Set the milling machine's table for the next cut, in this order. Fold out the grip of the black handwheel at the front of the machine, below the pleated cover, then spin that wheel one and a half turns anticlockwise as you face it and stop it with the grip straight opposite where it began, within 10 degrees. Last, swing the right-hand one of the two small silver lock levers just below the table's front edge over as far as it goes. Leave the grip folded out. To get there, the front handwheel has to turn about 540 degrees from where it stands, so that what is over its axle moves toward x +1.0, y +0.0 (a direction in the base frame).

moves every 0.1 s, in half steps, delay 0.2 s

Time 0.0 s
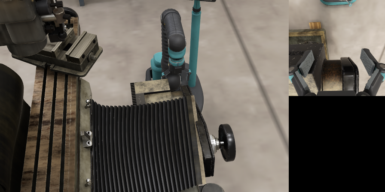C548 R524817560500600500599500511096e521793650

hold
R507492509496492502500
R518480525493480508500
R533468534487464513500
R549462534484450519500
R560460524485440521500
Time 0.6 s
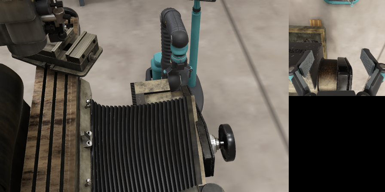C548 R526814563496600496598504521096e520793653

R564464510487438522500
R567472493489438526500
R570478481491440530500
R571484468494442534500
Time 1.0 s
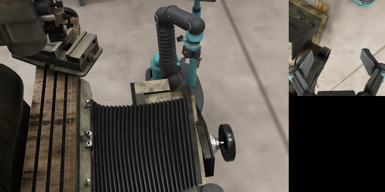C548 R539806567485597481578524558096e514794657

R567488458495446536500
R565494450496450542500
R562496444496452546497
R558500439498456550500
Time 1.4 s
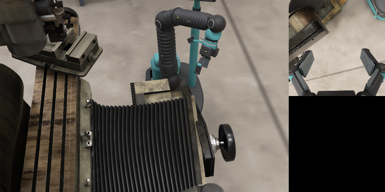C548 R554802560470590468539542582096e514793646

R553504439499462556490
R550508437500466558500
R545508433502468559480
R541510431505472561500
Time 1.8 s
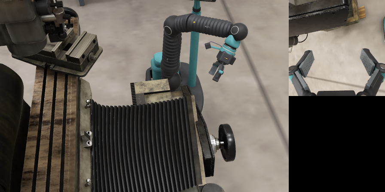C548 R566803547450574455494549587093e525792634

R539512430506476564488
R539512430506480564500
R535512430508484565484
R534514427510486564500
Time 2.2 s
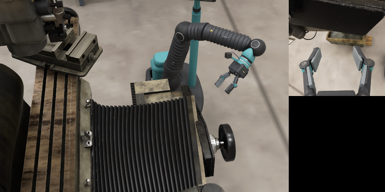C548 R575805532431549446457533584063e538794623

R533514426512490566487
R530512422511494567500
R531512418511496567494
R529514413512500566500
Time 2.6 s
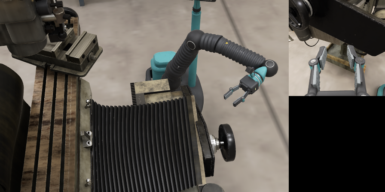C548 R582807516420517442441500581043e552799612

R527514404512506566500
R524512393510512564500
R519510383506516560500
R510506387498518546500
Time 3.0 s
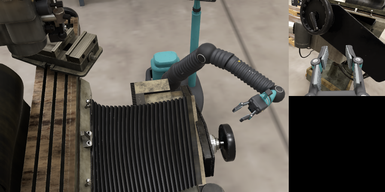C548 R588810497419483444452465580039e564809598

R498500398491518530500
R490496419485516514500
R487494441480514502500
R490494466483508497500
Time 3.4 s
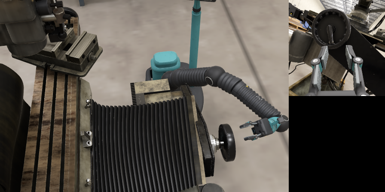C548 R590811474420460456475455586039e574829576

hold
R497494498
hold
R498500499500500500496
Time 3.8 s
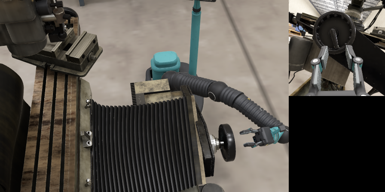C548 R589810468417457464480463591039e578845565

R484494492505502503500
R461484476514506511500
R442476468520510514500
R441476467522510513500
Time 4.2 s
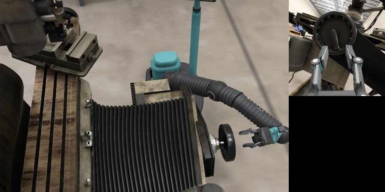C548 R586809467418456464482460590038e577844565

R449478472517508510500
R463480480
R475486487502500501500
R484488492500498500477
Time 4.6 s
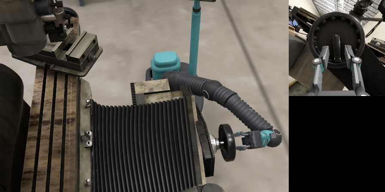C548 R575805460419454463492447584035e570840563

R489494496
hold
R498500499
hold
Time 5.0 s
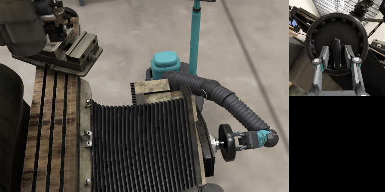C548 R572803459420454462491447584035e568839562

hold
hold
hold
R509500501501498503493
R517502503500496507500
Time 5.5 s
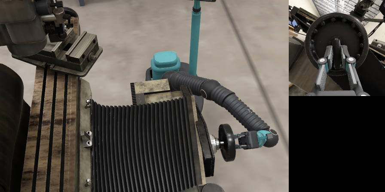C548 R572803459420454462491447584018e568839563

R526508507500492512500
R529512510499490513500
R523514512498492515500
R517516510499492513500
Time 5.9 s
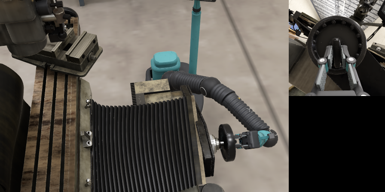C548 R575803460424449459491447584018e567836564

R512518512497492512500
R509520512497492512500
R508524514498494508500
R503520511500496504500
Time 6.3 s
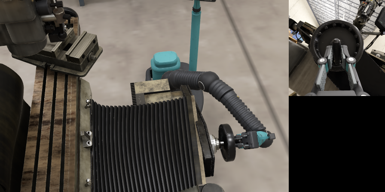C548 R577805461434439455492447584018e565830568

R500512507
hold
hold
hold
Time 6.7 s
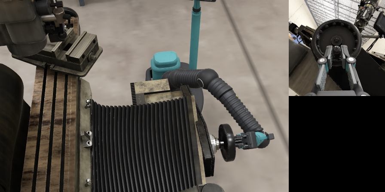C548 R578809464438436454491447584018e564827570

R499496513503500499500
R498488527505500499500
R495470539510502499500
R495454544513504501500
